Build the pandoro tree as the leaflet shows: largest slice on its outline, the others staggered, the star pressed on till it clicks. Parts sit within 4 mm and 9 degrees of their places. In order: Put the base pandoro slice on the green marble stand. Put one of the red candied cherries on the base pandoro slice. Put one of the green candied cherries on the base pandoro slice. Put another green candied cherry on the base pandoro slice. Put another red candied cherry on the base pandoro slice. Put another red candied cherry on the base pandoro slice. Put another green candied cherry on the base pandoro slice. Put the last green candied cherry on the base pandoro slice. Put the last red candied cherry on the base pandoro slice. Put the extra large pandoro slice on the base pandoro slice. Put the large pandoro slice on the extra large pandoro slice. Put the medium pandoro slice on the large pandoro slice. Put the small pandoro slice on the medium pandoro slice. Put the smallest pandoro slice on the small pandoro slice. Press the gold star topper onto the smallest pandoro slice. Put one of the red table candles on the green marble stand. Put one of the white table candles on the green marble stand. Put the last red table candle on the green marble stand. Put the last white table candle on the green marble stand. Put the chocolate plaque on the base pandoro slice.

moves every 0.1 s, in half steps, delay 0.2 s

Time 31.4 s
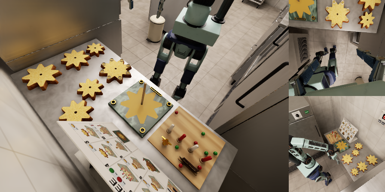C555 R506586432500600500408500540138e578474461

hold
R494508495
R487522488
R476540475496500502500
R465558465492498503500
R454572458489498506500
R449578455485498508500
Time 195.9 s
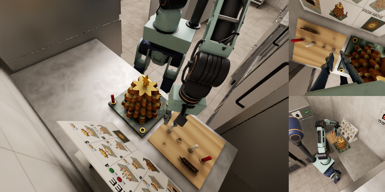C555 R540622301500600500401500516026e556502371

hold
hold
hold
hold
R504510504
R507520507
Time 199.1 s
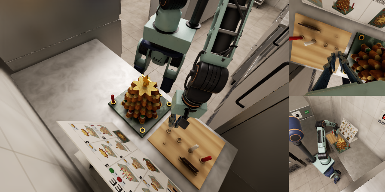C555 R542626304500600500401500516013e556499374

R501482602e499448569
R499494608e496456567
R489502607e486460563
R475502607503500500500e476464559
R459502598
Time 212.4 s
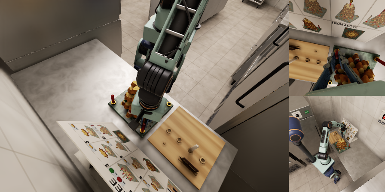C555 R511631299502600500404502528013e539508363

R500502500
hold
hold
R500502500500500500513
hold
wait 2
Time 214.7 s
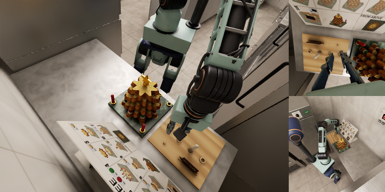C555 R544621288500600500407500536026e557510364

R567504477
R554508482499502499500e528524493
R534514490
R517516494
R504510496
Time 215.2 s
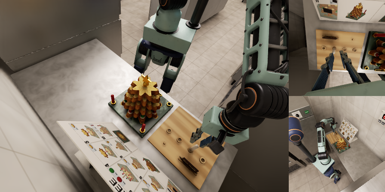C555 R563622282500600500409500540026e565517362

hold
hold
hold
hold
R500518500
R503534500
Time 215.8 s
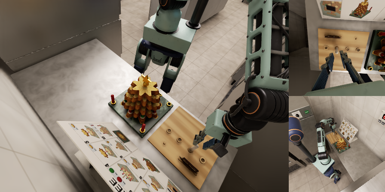C555 R564624281500600500409500540026e565518362

R503542500
R501538499
R500530500
R499522499
hold
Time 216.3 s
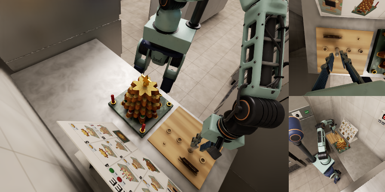C555 R564633281500600500409500540026e566522359

hold
R499500501500500500485
hold
R500500500
hold
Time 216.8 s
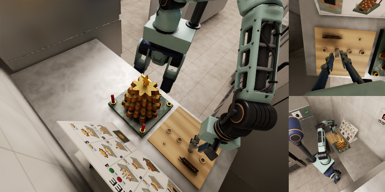C555 R564635281500600500409500540020e566523359

R500500500500500500497
R500500500500500500497
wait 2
R500482500
R500464503
R494452516
R487452532
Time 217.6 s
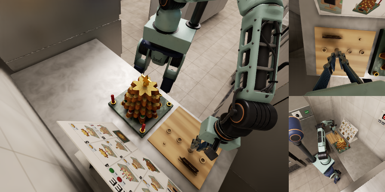C555 R564632281500600500409500540013e566521360

R480458557
R472472580
R466488593
R464502595
R463510596e492454547
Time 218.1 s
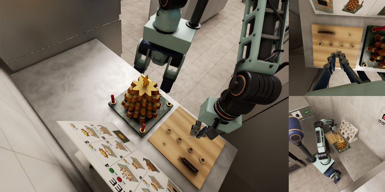C555 R559622296500600499409501540013e564503372

R464512595
R466514593
R467514589
R472510575
R477508558
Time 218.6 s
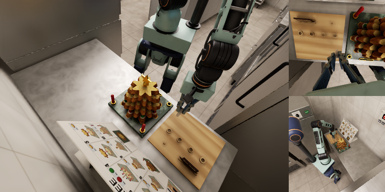C555 R549625322500600499409501540013e559491385

R485506540
R491504524
R496502513
R499500504503500500500
R500500500
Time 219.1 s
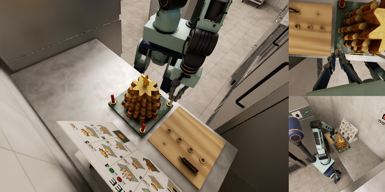C555 R544626334500600500408500540013e556488389

hold
hold
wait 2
R500502500
R500506503499500499500
R499510504
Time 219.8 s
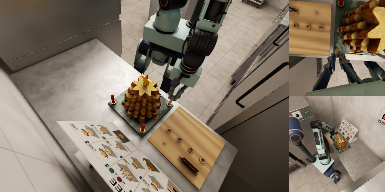C555 R544626334500600501408500540013e556488388

R499510504499500499500
R497510503
R500508500
R500508500
R500508500
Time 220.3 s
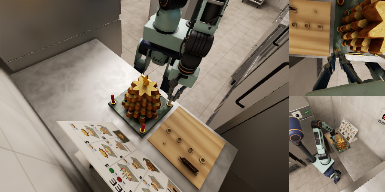C555 R544629335501600500409501540013e556489387

R500508500
R500508500
R500508500
R500506500
hold
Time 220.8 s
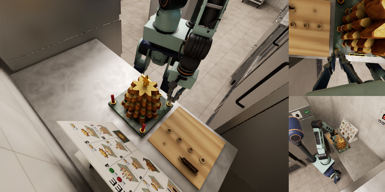C555 R544631335501600500408501540013e556490386

R500500500
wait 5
R500500500500500500513
hold
hold
hold
hold
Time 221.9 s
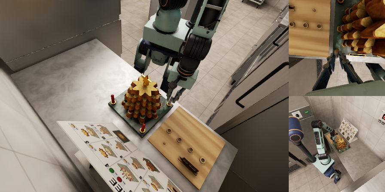C555 R544631335501600500408501540026e556490386

hold
R500482500
R500466500
R500458497
R502460491500502500514
R505472474
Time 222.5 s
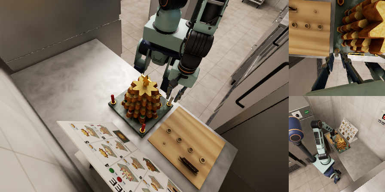C555 R544628335501600500408501540026e555488388

R509488454500502500540
R514506429500508500531
R519516411500512500534
R520520402501516501500
R521520400500518500500
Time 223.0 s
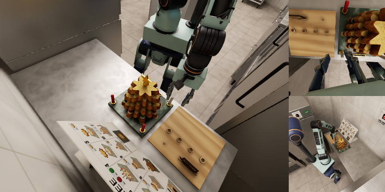C555 R546622325501600499410501543064e557490387

R520520399497518500500
R520520402497516500500
R520520399499518501500
R520520399500518500500e512582443
R520520404497516500500
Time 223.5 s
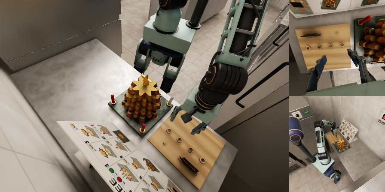C555 R552628295500600501419500559084e563511365

R518518410497514500500
R514516423497510500500
R512514437
R508508456497502497500
R504504472
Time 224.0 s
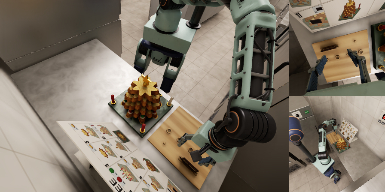C555 R557633272499600501427498568084e561534352

R502502486
hold
hold
hold
hold
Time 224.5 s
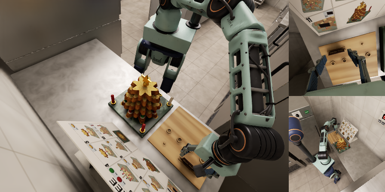C555 R558634266500600500427500569084e559538350

R501508499
R503514497
R503516497
R500514500
R500520500
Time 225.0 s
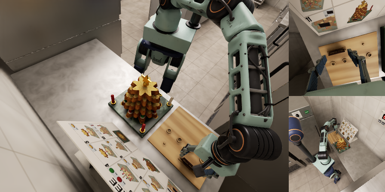C555 R559636266500600500427500569084e559540350

R500524500
R500522500
R500516500
hold
R500502500
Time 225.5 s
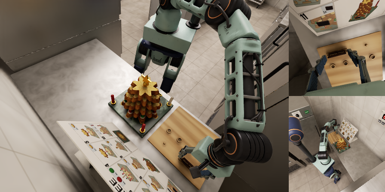C555 R558641266500600500427500569084e559543349

R500500500499500501483
hold
hold
hold
hold
